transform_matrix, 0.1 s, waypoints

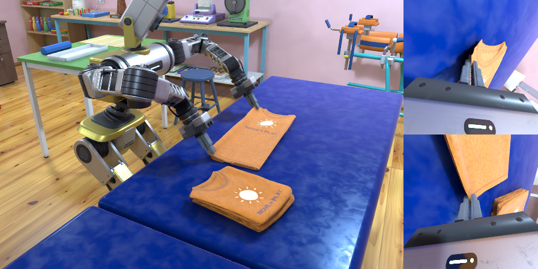R 388 -71 29, 59 1 -81, 81 2 59, 4. L 370 365 34, 58 1 -81, 81 2 58, 4. Base. Camera 922 -1038 615, -46 78 -43, 87 50 -1
right matrix: -0.026 0.810 0.586 0.388 1.000 0.021 0.015 -0.071 -0.001 0.587 -0.810 0.029; gripper: 0.004
left matrix: -0.021 0.812 0.584 0.370 1.000 0.020 0.009 0.365 -0.004 0.584 -0.812 0.034; gripper: 0.004
base: 0.000 0.000 0.000

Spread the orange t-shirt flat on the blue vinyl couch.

right matrix: -0.025 0.811 0.584 0.387 1.000 0.020 0.015 -0.070 0.001 0.584 -0.812 0.027; gripper: 0.005
left matrix: -0.021 0.813 0.582 0.366 1.000 0.019 0.009 0.365 -0.004 0.582 -0.813 0.028; gripper: 0.005
